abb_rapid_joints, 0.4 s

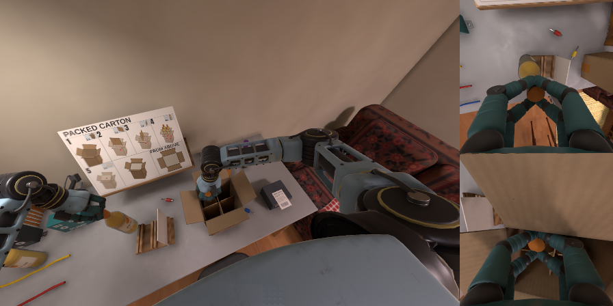R joints 59 34 -87 106 -115 74 -20, 393 -46 237, -1 17 -98, 4 -98 -17, 0, tips 19 -2 129, 19 7 130, -19 6 129, -19 -4 129. L joints 21 49 -19 100 -117 100 -75, 452 316 294, -3 -17 -98, -13 -98 18, 0, tips 19 2 129, 19 -8 129, -19 -6 130, -19 4 130. Torso joints 920. Base. Head -23 52. Camera 125 -28 833, 57 -24 -79, -39 -92 0
T_ROB_R: MoveAbsJ [59.3,34.0,-87.2,105.9,-115.0,73.9,-20.3], vmax, fine, tool0;
T_ROB_R: g_MoveTo 0.0;
T_ROB_R: Set_thumb [19.3,-2.3,129.4];
T_ROB_R: Set_index [18.6,7.0,130.2];
T_ROB_R: Set_middle [-18.6,5.7,129.3];
T_ROB_R: Set_ring [-18.6,-3.9,128.6];
T_ROB_L: MoveAbsJ [21.5,48.8,-19.2,99.7,-116.9,100.1,-75.0], vmax, fine, tool0;
T_ROB_L: g_MoveTo 0.0;
T_ROB_L: Set_thumb [19.0,2.0,128.8];
T_ROB_L: Set_index [18.6,-7.9,128.6];
T_ROB_L: Set_middle [-18.6,-5.9,130.3];
T_ROB_L: Set_ring [-18.6,3.7,129.8];
Set_torso [919.7];
Set_base [0.0,0.0,0.0];
Set_head [-23.2,51.7];

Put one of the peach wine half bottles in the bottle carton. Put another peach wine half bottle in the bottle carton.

T_ROB_R: MoveAbsJ [58.9,33.9,-87.4,105.4,-115.3,73.4,-20.5], vmax, fine, tool0;
T_ROB_R: Set_thumb [19.0,21.1,112.8];
T_ROB_R: Set_index [18.6,-28.9,102.3];
T_ROB_R: Set_middle [-18.6,-27.2,104.3];
T_ROB_R: Set_ring [-18.6,27.8,103.7];
T_ROB_L: MoveAbsJ [21.9,48.6,-19.3,99.5,-116.9,100.4,-75.0], vmax, fine, tool0;
T_ROB_L: g_MoveTo 0.3;
T_ROB_L: Set_thumb [18.1,-19.8,114.0];
T_ROB_L: Set_index [18.6,23.9,105.7];
T_ROB_L: Set_middle [-18.6,29.9,101.4];
T_ROB_L: Set_ring [-18.6,-30.1,101.9];
Set_base [0.0,0.1,0.0];
